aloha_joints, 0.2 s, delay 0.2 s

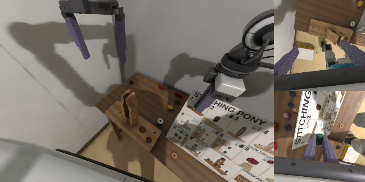R joints 117 41 -105 111 -70 86 -9, 409 -163 251, 1 0 -100, -97 24 -1, 18. L joints 147 38 -121 96 -47 95 -132, 408 208 406, 0 0 -100, 0 -100 0, 128. Torso joints 391. Base. Head 15 47. Camera 147 21 560, 66 18 -73, 26 -97 0
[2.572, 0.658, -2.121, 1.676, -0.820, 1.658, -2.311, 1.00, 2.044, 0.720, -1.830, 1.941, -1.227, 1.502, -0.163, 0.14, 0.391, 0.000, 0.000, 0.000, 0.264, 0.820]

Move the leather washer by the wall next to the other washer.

[2.573, 0.659, -2.120, 1.678, -0.820, 1.657, -2.309, 1.00, 2.044, 0.719, -1.830, 1.941, -1.227, 1.503, -0.164, 0.00, 0.391, 0.009, -0.001, -0.246, 0.262, 0.820]
